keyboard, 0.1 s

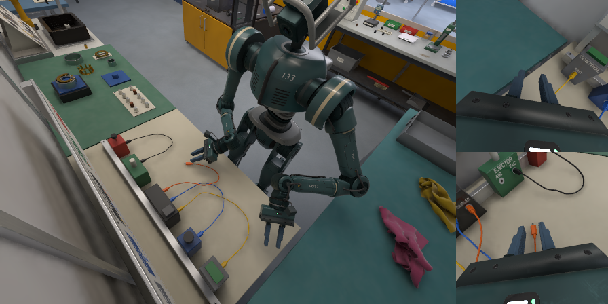R -82 794 573, -82 58 -4, -5 1 100, 28. L 228 721 178, -11 58 -81, -99 1 15, 31. Base. Camera 855, 8 79 61, 99 -10 0

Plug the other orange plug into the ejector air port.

R> a5 f11
